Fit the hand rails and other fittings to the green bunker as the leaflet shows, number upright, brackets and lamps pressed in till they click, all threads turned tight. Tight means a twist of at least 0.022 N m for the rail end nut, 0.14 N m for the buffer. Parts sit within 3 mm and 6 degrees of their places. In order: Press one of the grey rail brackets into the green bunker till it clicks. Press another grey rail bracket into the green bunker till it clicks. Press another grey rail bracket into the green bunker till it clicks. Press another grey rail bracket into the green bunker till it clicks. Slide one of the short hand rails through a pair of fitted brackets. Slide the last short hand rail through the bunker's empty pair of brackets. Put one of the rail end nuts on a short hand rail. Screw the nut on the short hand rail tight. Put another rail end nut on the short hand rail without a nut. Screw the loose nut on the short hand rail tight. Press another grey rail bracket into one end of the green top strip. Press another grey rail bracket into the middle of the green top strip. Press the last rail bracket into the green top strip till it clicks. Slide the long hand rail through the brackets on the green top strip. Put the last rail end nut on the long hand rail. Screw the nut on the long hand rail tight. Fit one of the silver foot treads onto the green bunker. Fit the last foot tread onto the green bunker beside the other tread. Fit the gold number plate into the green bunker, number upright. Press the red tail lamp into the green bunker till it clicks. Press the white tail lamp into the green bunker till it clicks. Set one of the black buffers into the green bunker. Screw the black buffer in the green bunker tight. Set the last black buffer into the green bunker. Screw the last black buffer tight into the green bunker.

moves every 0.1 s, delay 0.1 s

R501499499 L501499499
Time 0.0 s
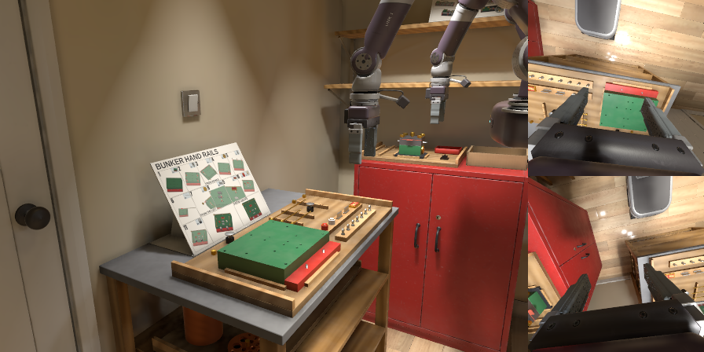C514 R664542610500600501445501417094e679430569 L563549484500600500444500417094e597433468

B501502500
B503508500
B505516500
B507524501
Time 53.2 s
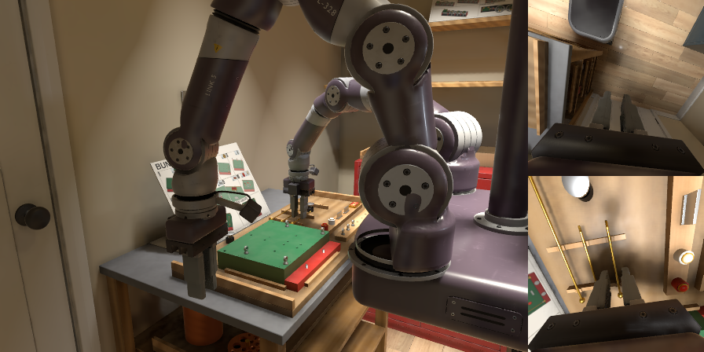C514 R529612555500600501585500447023e557510509 L475581387501600500455500411020e510464376

R501505499500500500477
hold
hold
hold
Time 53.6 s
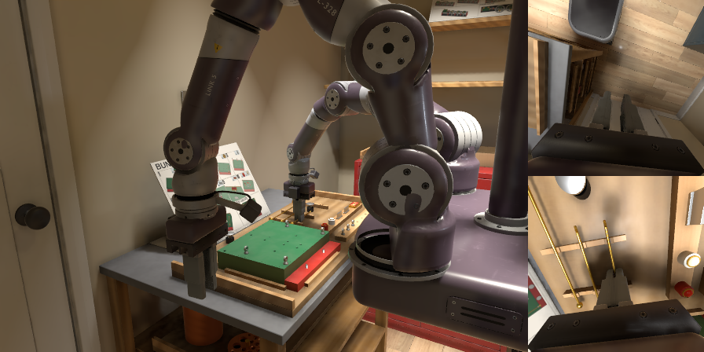C514 R529615555500600501585500447003e556512510 L475581387501600500455500411020e510464376

R500498500
R500493500
R499487499
R497477496500505500500
R494469491500511500500
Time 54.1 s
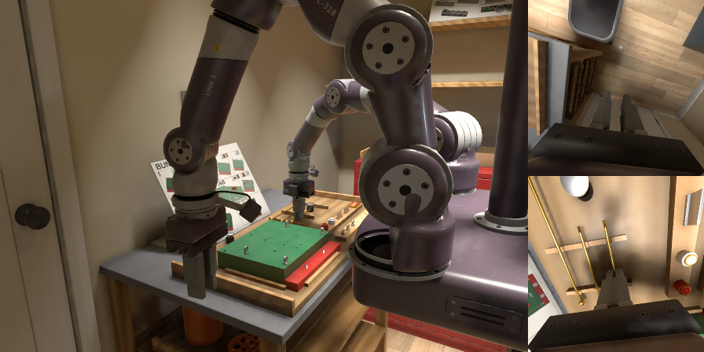C514 R529612555500600501585501447002e557510509 L475581387501600500455500411020e510464376

R485465482500516500500
R475467472500520500500
R469474466500523500500
R467481463499523500500
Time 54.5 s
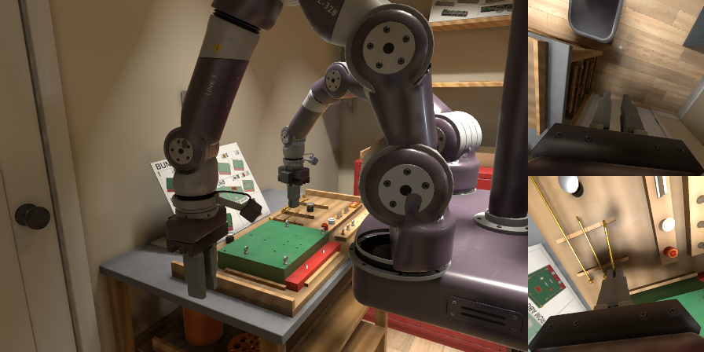C514 R522599548500600502570501429002e554499503 L475581387501600500455500411020e510464376

R465489462499523500500
R464496461499523500500
R463499460499523501500
R463500460500523501500
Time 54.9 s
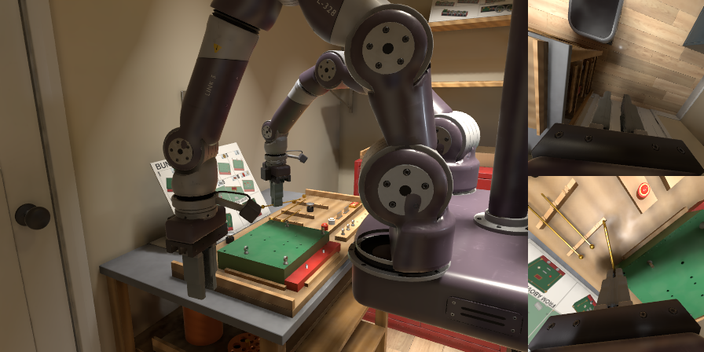C514 R507594532500600501542501409002e547494493 L475581387501600500455500411020e510464376

R464500460500523500500
R464499460499522500500
R463499461499522501500
R463499461500523501500
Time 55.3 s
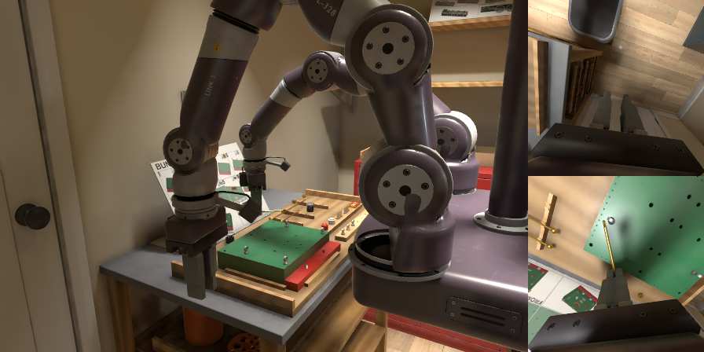C514 R492594514500600501509501400002e538495483 L475581386501600500455500411020e510464376

R463499461500523501500
R464500461500523501500
R465502462500523501500
R468506465500522501500
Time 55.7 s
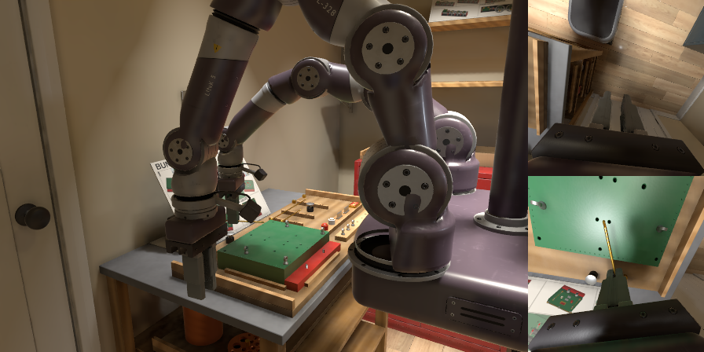C514 R476594497500600501474501403002e530499473 L475581386501600500455500411020e510464376

R479517477499519501500
R492526490499515501500
R499519499500509501500
R501507501
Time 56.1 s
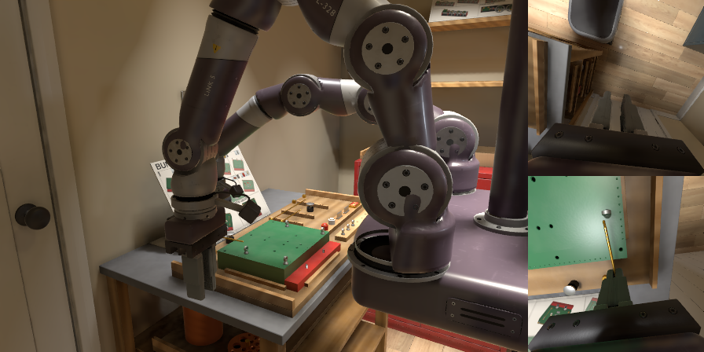C514 R467599486500600501450500413002e524509468 L475581386501600500455500411020e510464376

hold
hold
hold
hold
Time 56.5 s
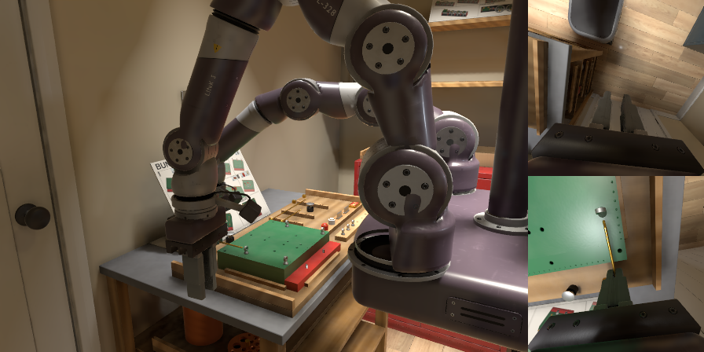C514 R467603486499600501446500416002e524510468 L475581386501600500455500411020e510464376

R502499501
R502499501
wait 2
R503499499
R504499498
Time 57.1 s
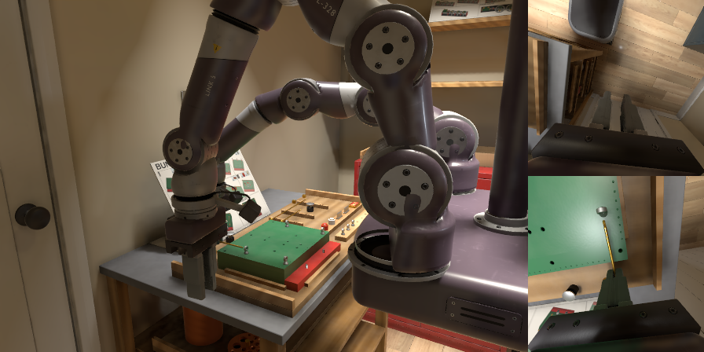C514 R467603486499600501446500416002e524510468 L475581386501600500455500411020e510464376

R505499498
R505499497
R505499497
R505499498
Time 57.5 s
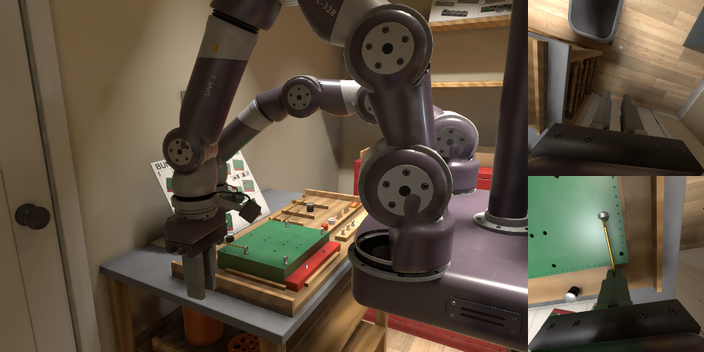C514 R468603486499600501446500416002e524508468 L475581386501600500455500411020e510464376

hold
R503499499
hold
hold
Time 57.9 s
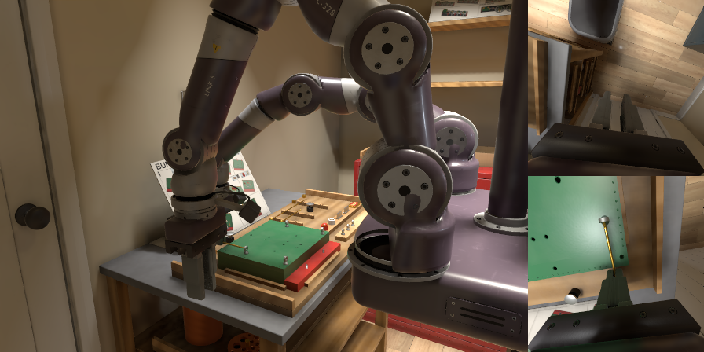C514 R469603485499600501446500416002e525507467 L475581386501600500455500411020e510464376

hold
R506499497
R511499493
R517499489
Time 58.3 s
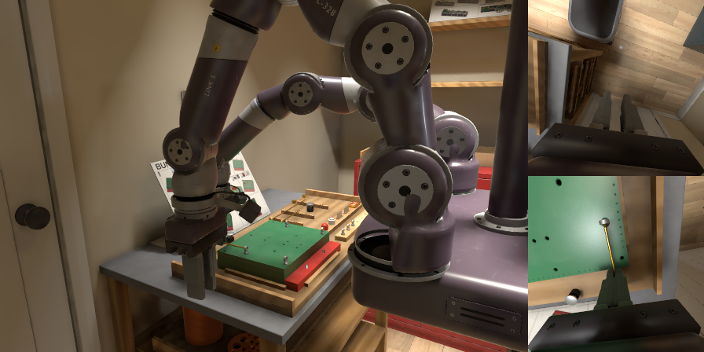C514 R470603484499600501446500416002e525506467 L475581386501600500455500411020e510464376

R521499486499500499500
R521499486498500498500
R519499488498500497500
R516499490497500496500
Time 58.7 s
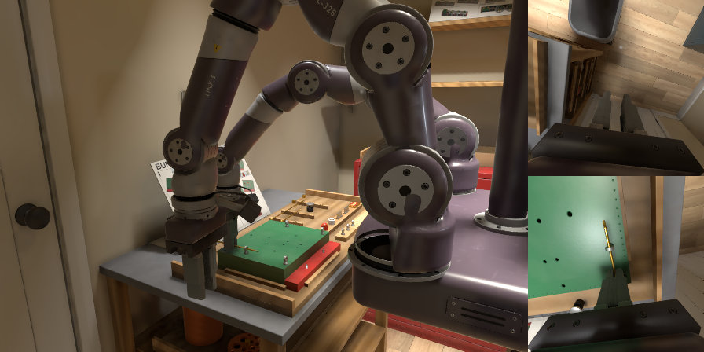C514 R478603479500600500446500416002e528500465 L475581386501600500455500411020e510464376

R513499492496500495500
R509499495497500496500
R506498497499500498519
hold
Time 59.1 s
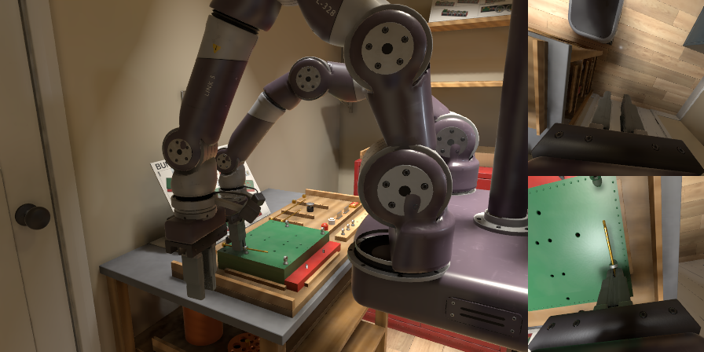C514 R483603476506600496446500416002e528499464 L475581386501600500455500411020e510464376

hold
hold
R501500500
R505499497
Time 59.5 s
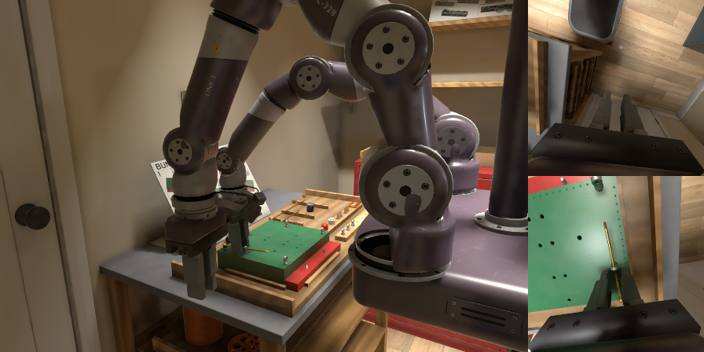C514 R484603475507600496446500416021e529499464 L475581386501600500455500411020e510464376

R510498494
R515498491499500499500
R518498489
R514498490
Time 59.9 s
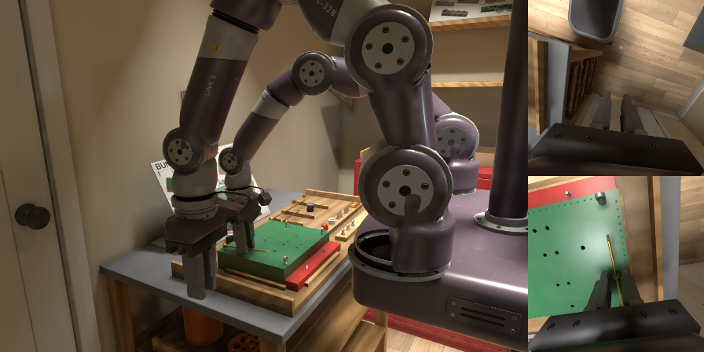C514 R488603473508600495446500416021e530496463 L475581386501600500455500411020e510464376

R509498494
R505499497
Re497497501 Le501500500
hold
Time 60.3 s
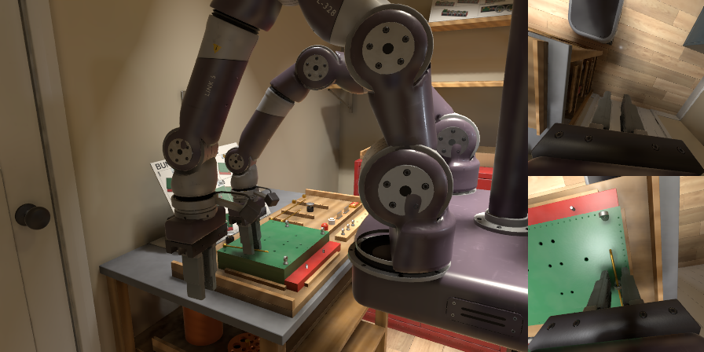C514 R491603470508600495446500416021e532494462 L475581386501600500455500411020e510464376

R502499500500500500478
R502499500
hold
hold
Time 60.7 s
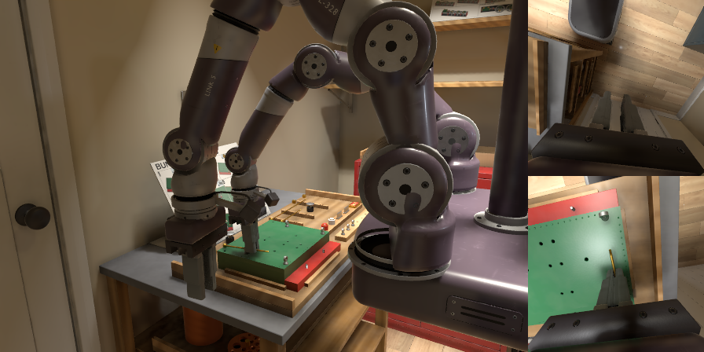C514 R491602470508600495446500416003e531493462 L475581386501600500455500411020e510464376

hold
R503500499502500502500
R505501497503500505500
R507501496504500506500
R507501496503500505500
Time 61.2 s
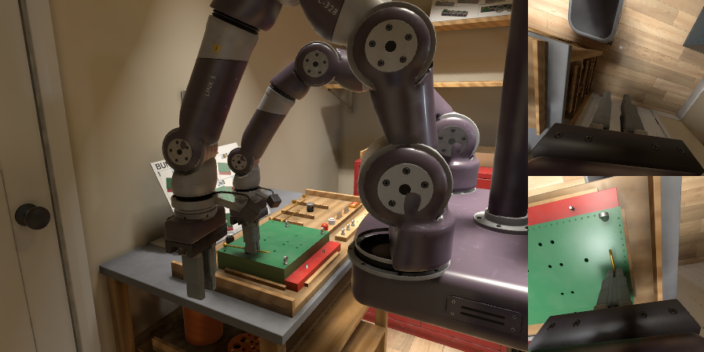C514 R492603470504600497446500416002e532491461 L475581386501600500455500411020e510464376

R505500498502500503500
hold
hold
hold
